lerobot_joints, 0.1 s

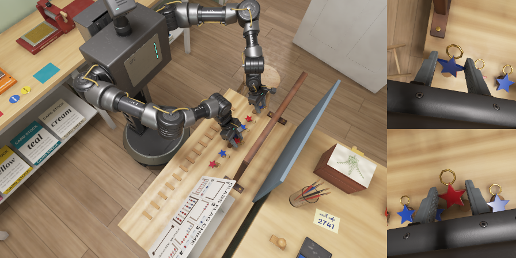R joints 90 -6 -106 70 -65 -27 -18, 659 33 68, 56 2 -83, 4 -100 0, 45. L joints 102 31 -123 92 -52 -14 -31, 656 274 72, 43 3 -90, -1 -100 -5, 44. Torso joints 674. Base. Camera 767 -461 1143, -28 35 -90, 80 59 -2
{"right_j1.pos": 90.4, "right_j2.pos": -5.7, "right_j3.pos": -106.1, "right_j4.pos": 70.3, "right_j5.pos": -65.0, "right_j6.pos": -27.1, "right_j7.pos": -17.6, "right_grip.pos": 40, "left_j1.pos": 102.1, "left_j2.pos": 30.7, "left_j3.pos": -122.9, "left_j4.pos": 92.1, "left_j5.pos": -52.2, "left_j6.pos": -13.9, "left_j7.pos": -31.3, "left_grip.pos": 40, "t1.pos": 673.7, "forward.pos": 0.0, "left.pos": 0.0, "turn_left.pos": 0.0}

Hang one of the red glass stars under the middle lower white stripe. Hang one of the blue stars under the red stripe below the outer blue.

{"right_j1.pos": 90.7, "right_j2.pos": -7.2, "right_j3.pos": -109.0, "right_j4.pos": 71.8, "right_j5.pos": -60.1, "right_j6.pos": -36.5, "right_j7.pos": -17.2, "right_grip.pos": 35, "left_j1.pos": 102.0, "left_j2.pos": 29.6, "left_j3.pos": -122.8, "left_j4.pos": 93.6, "left_j5.pos": -49.9, "left_j6.pos": -24.4, "left_j7.pos": -28.1, "left_grip.pos": 31, "t1.pos": 673.6, "forward.pos": -0.1, "left.pos": 0.0, "turn_left.pos": 0.0}
